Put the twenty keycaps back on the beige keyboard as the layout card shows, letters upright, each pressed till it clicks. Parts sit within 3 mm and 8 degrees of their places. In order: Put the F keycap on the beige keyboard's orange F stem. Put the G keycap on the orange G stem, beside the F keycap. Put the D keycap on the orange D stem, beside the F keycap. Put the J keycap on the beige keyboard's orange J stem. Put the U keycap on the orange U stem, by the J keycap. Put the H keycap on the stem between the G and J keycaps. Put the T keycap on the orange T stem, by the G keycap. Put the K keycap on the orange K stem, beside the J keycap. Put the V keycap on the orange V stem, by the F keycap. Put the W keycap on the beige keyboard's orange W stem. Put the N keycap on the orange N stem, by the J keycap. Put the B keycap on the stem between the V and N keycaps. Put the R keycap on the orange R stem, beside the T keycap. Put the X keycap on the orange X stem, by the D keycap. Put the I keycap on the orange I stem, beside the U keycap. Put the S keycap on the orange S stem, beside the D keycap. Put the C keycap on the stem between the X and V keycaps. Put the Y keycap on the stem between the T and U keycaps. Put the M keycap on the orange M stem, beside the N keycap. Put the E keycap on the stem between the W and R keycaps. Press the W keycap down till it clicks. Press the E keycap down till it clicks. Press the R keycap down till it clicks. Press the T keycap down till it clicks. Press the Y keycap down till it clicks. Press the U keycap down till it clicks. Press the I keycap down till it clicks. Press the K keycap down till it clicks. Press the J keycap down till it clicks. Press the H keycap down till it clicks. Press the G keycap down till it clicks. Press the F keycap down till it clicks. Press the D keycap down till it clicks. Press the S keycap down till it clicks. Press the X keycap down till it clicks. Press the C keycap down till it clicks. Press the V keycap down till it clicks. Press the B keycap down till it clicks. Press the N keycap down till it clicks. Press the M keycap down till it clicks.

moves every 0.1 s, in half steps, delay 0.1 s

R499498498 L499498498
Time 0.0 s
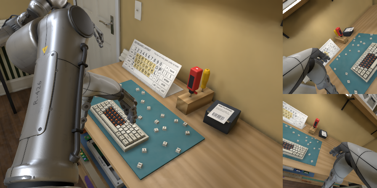C536 R477592347500600500594500535104t509490633i525612635m507613635r489613631e464572258 L441597469500600500406500465104t509510633i525388635m507387635r489387631e353593501

B502504504
B506515514
B510529528
B514542540
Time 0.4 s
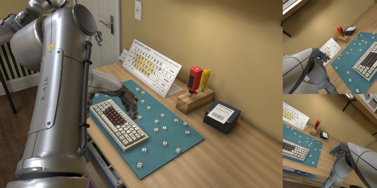C536 R477592353500600501593500538104t509490633i525612635m507613635r489613631e466572263 L438596474500600501407500462104t509510633i525388635m507387635r489387631e351593504

B518551549
L492502510 B519555553
R495498496 B518555553
B517550548
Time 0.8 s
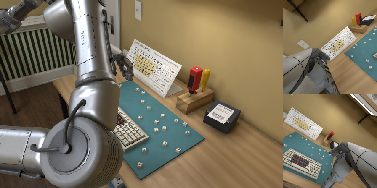C536 R473592400500600499586501551104t509490633i525612635m507613635r489613631e474572303 L416597514500600499414499449104t509510633i525388635m507387635r489387631e327593526

B514541540
B510528528
B505514514
hold
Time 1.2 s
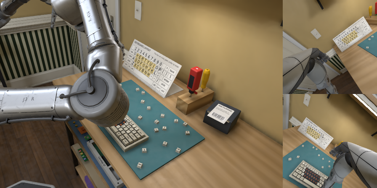C536 R465591430500600499580500560104t509490633i525612635m507613635r489613631e477572337 L396597537500600499420500441104t509510633i525388635m507387635r489387631e305593542

hold
hold
hold
hold
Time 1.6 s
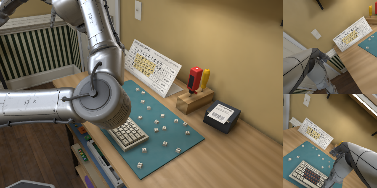C536 R465592428500600500580500560104t509490633i525612635m507613635r489613631e477572339 L397596535500600500420500440104t509510633i525388635m507387635r489387631e304593543

hold
hold
hold
hold
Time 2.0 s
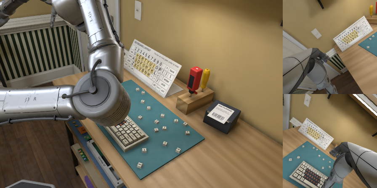C536 R465592429500600500580500560104t509490633i525612635m507613635r489613631e477572339 L397597536500600500420500440104t509510633i525388635m507387635r489387631e304593543

Ri498500500m499486499r500495501
Ri495500500m498458489r499471498
Ri493500500m499441463r499437474
Ri494500499m501453449r501439447
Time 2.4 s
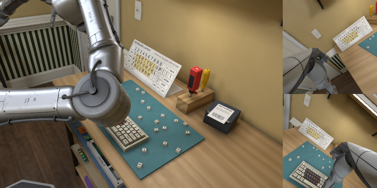C536 R465592429500600500580500560091t509490633i521612635m505582629r487592631e477572339 L397597536500600500420500440104t509510633i525388635m507387635r489387631e304593543

Rm502478459r505467448
Rm501495481r502494470
Rr500499491
Rm500500499r500499495
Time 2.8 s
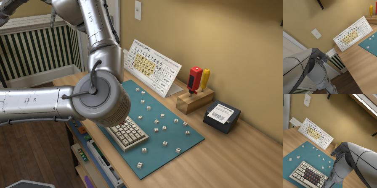C536 R465591429500600500580500560071t509490633i517608636m507547581r489544576e477572339 L397597536500600500420500440104t509510633i525388635m507387635r489387631e304593543

R502502499502500499500t501505501i499500500m500500499
R509510499506502494500t501508501i499497500
R523522495506506491500t502510501i500494500
R545538488503512493500t501510500i500491500
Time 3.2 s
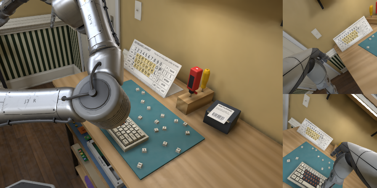C536 R467593429502600502581497559063t510496634i516605636m507547580r489543572e477572338 L397597536500600500420500440104t509510633i525388635m507387635r489387631e304593543

R562552482501516497500t501509499i500491499
R569556482502516499500t502509497i500491496
R569556482502516499500t502509493i500491493
R569556482500516500500t502510491i500491491
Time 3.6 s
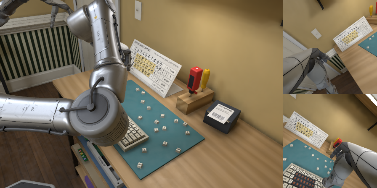C536 R480604426504600502587495549044t512509632i516592633m507547580r489543572e477578332 L397597536500600500420500440104t509510633i525388635m507387635r489387631e304593543

R569556482500516500500t502510491i500491491
R569556482502516499500t502510495i501490495
R567558483501516497500t502508498i501490498
R567556483501518497500t501506499
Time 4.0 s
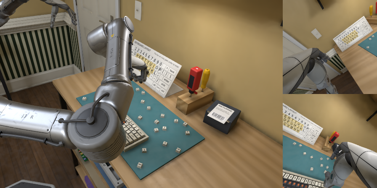C536 R495617423504600502592496539025t515522623i517579624m507547580r489543572e476583326 L397597536500600500420500440104t509510633i525388635m507387635r489387631e304593543

R567556483502518499500i501495500
R567556483502516499500t501503500i501496500
R568556484499516498500t501504500
R568556484499516498500t501504500i500498500
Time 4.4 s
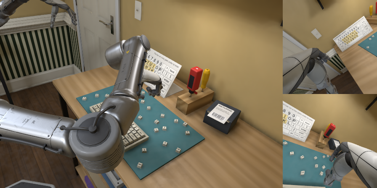C536 R510629420504600501596495527017t516527622i518572624m507547580r489543572e476589325 L397597536500600500420500440104t509510633i525388635m507387635r489387631e304593543

R568556484502516499500t500501499i500498499
R567556483502516499500t500504499i500494498m500500498r500501498
R567558483501516497500t500499500i499500500m500500501r500501500
R568556484501516497500t500503500i500498500m500501500r500500499
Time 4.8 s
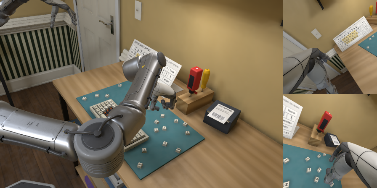C536 R525642416504600500599496516011t516530621i518568623m507547579r489544571e476594326 L397597536500600500420500440104t509510633i525388635m507387635r489387631e304593543

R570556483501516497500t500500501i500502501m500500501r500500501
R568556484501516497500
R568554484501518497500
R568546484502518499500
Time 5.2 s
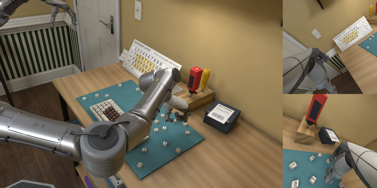C536 R541654413504600500600496504012t516531622i518570624m507547580r489544571e477600330 L397597536500600500420500440104t509510633i525388635m507387635r489387631e304593543

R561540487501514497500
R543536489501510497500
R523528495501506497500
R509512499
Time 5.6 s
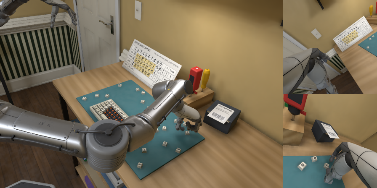C536 R552663410504600499600496494012t516531622i518570624m507547580r489544571e478605337 L397597536500600500420500440104t509510633i525388635m507387635r489387631e304593543

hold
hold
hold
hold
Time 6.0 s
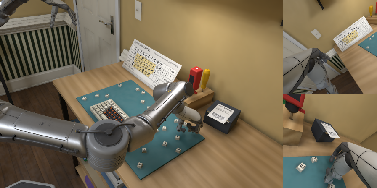C536 R553664410505600499600495494012t516531622i518570624m507547580r489544571e478606337 L397597536500600500420500440104t509510633i525388635m507387635r489387631e304593543

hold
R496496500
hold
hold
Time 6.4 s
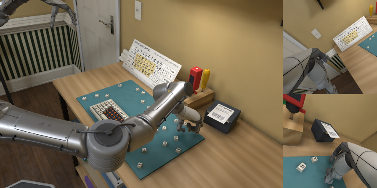C536 R553664411505600499600495494012t516531622i518570624m507547580r489544571e478606337 L397597536500600500420500440104t509510633i525388635m507387635r489387631e304593543

hold
R487490491500504500500
R473486484500510500500
R452488469501520502500e493502471
R437496457501528502500
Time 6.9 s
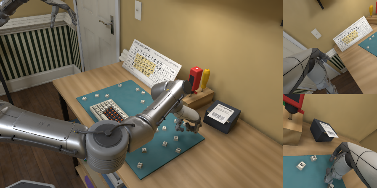C536 R550663409506600499599494491012t516531622i518570624m507547580r489544571e478605335 L397597536500600500420500440104t509510633i525388635m507387635r489387631e304593543

R445504462500524500500
R463510476498514501500
R482508490498506501500
hold
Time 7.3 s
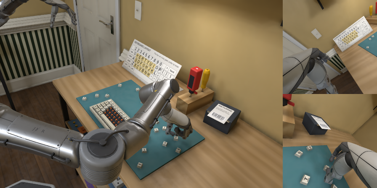C536 R540663402506600499597494475012t516531622i518570624m507547580r489544571e476605328 L397597536500600500420500440104t509510633i525388635m507387635r489387631e304593543

R499500498
hold
hold
hold
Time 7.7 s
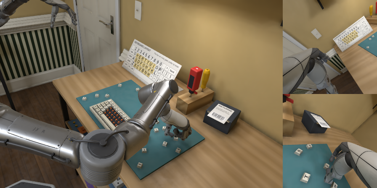C536 R539664402505600499597495475012t516531622i518570624m507547580r489544571e476605328 L397597536500600500420500440104t509510633i525388635m507387635r489387631e304593543

R497510499t501504500i500497500
R497522499t501505500i500495500
R497518499t501505500i500495500
R498506501500502500500t501505500i501495500
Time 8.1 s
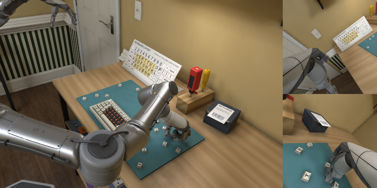C536 R539667402505600499597495475008t517533623i518568624m507547580r489544571e476606329 L397597536500600500420500440104t509510633i525388635m507387635r489387631e304593543

Rt501505500i501495500
Rt500502500i500499500
R499500498i500499499r500500499
R499498498t500500499m500500499
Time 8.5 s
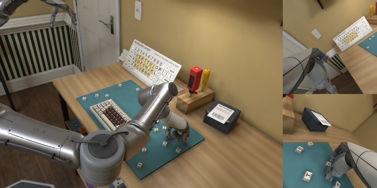C536 R539667402505600498596495474003t517537623i519565624m507547580r489544571e476607329 L397597536500600500420500440104t509510633i525388635m507387635r489387631e304593543

R499486498r500500498
R496472500
R483468506500504500500
R464472514500510500500t500501500m500500499
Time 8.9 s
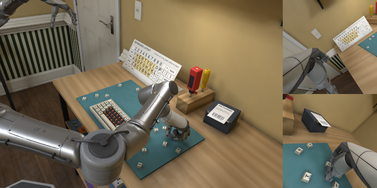C536 R539665402505600499596495474004t517536622i519565624m507547579r489544570e476606329 L397597536500600500420500440104t509510633i525388635m507387635r489387631e304593543

R428472529500522500500
R399470543500530500500e511496547
R385476550498534501500e516476566
R383484551499536503500e518450584
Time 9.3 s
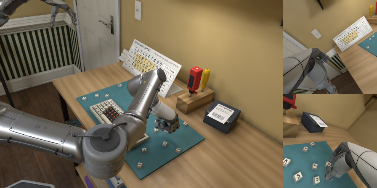C536 R526659408505600499592495460004t517536622i519565624m507547578r489544569e477604333 L397597536500600500420500440104t509510633i525388635m507387635r489387631e304593543

R383490551499536503500e515448593
R383490551498536504500e510452601
R384494549498536504500e504452607
R384496549497536502500e498454611 Le504504502
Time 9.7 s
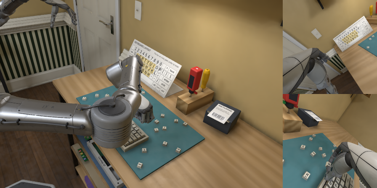C536 R501657418505600498578495438004t517536622i519565624m507547578r489544569e480594350 L397597536500600500420500440104t509510633i525388635m507387635r489387631e304593543

R384498549498536501500e489456616
R388504548499536503500e481458612
R416508535499528503500e481470588
R446510520498518504500e487486554
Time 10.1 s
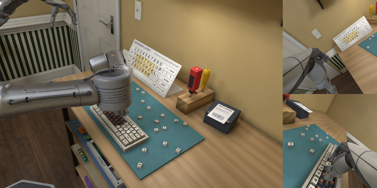C536 R477657429504600497560495420004t517536622i519565624m507547578r489544569e478584373 L397597536500600500420500440104t509510633i525388635m507387635r489387631e304593543

R474506507e492492531
hold
hold
hold
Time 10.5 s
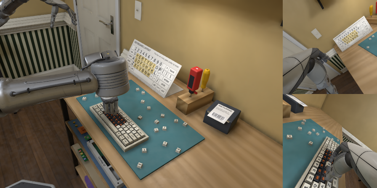C536 R470659431503600495553494416004t517536622i519565624m507547578r489544569e476582380 L397597536500600500420500440104t509510633i525388635m507387635r489387631e304593543

R499510498e499498503
R500522496503502501500i500499500e497492509
Rt500499500i500501500e497488509
R501500497e495482510
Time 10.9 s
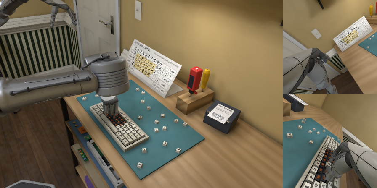C536 R470661431502600496553495415004t517536622i519565624m507547578r489544569e476581381 L397597536500600500420500440104t509510633i525388635m507387635r489387631e304593543

R498486497t500498500i500501500e494472509
R497476499500498500500t500498500i500502500e490460511
R491476513500490500500t499497500i499504500e485456524
R481484529500480500500t499496500i499504500m500500501r500500501e476454544
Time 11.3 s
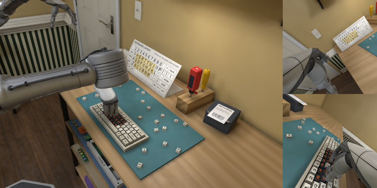C536 R470660432502600496553496415006t517534622i519566624m507547578r489544569e475574382 L397597536500600500420500440104t509510633i525388635m507387635r489387631e304593543

R463492562500462500500i499503500m500500502e467462567
R447498588500444500500r500500502
R440502603500436500500
R438502604502434499500
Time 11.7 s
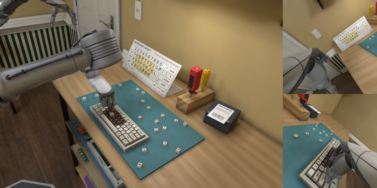C536 R462658444503600496574495433012t516531622i518571624m507546580r489544571e468567395 L397597536500600500420500440104t509510633i525388635m507387635r489387631e304593543

R440500603502434499500
R441502597503438501500
R455520574503452501500
R473536546503470501500
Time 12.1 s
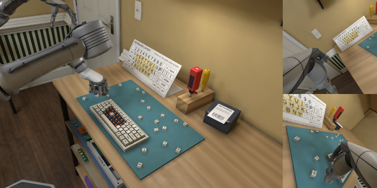C536 R450659466505600498596495473012t516530622i518571624m507547580r489544571e459566410 L397597536500600500420500440104t509510633i525388635m507387635r489387631e304593543

R489528519503486501500
hold
hold
hold
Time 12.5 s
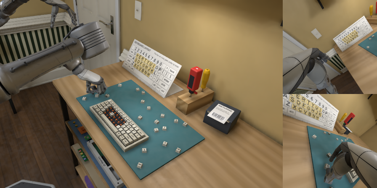C536 R446664473505600499599495487012t516530622i518571624m507547580r489544571e456569414 L397597536500600500420500440104t509510633i525388635m507387635r489387631e304593543

hold
hold
R500500496
R501500494
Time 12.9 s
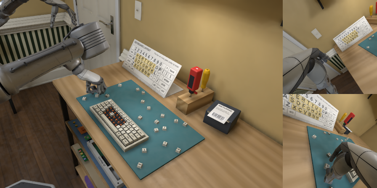C536 R446664473505600499599495487012t516530622i518571624m507547580r489544571e456569414 L397597536500600500420500440104t509510633i525388635m507387635r489387631e304593543

hold
hold
hold
R498512497t501503500i501496500
